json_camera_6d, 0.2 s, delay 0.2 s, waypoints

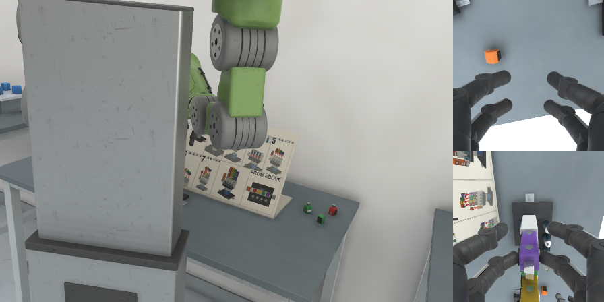R -147 -26 1344, -8 93 36, -47 28 -84, 42, tips 19 -29 146, 18 29 147, -18 19 145, -18 -18 145. L -437 36 1420, -9 93 35, 72 30 -63, 39, tips 18 27 146, 18 -27 146, -18 -27 146, -18 27 146. Base. Camera 1442, 9 -93 -35
{"right": {"position": [-0.147, -0.026, 1.344], "rotation": [0.880, 0.238, -0.410, -0.467, 0.280, -0.839], "gripper": 0.042, "thumb": [0.019, -0.029, 0.146], "index": [0.018, 0.029, 0.147], "middle": [-0.018, 0.019, 0.145], "ring": [-0.018, -0.018, 0.145]}, "left": {"position": [-0.437, 0.036, 1.420], "rotation": [0.689, -0.197, 0.697, 0.719, 0.302, -0.626], "gripper": 0.039, "thumb": [0.018, 0.027, 0.146], "index": [0.018, -0.027, 0.146], "middle": [-0.018, -0.027, 0.146], "ring": [-0.018, 0.027, 0.146]}, "base": [0.000, 0.000, 0.000]}

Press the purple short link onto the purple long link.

{"right": {"position": [-0.147, -0.028, 1.343], "rotation": [0.882, 0.243, -0.404, -0.464, 0.288, -0.838], "gripper": 0.043, "thumb": [0.019, -0.028, 0.146], "index": [0.018, 0.028, 0.147], "middle": [-0.018, 0.021, 0.145], "ring": [-0.018, -0.021, 0.145]}, "left": {"position": [-0.437, 0.036, 1.419], "rotation": [0.689, -0.197, 0.697, 0.719, 0.302, -0.626], "gripper": 0.039, "thumb": [0.018, 0.027, 0.146], "index": [0.018, -0.027, 0.146], "middle": [-0.018, -0.027, 0.146], "ring": [-0.018, 0.027, 0.146]}, "base": [0.000, 0.000, -0.001]}
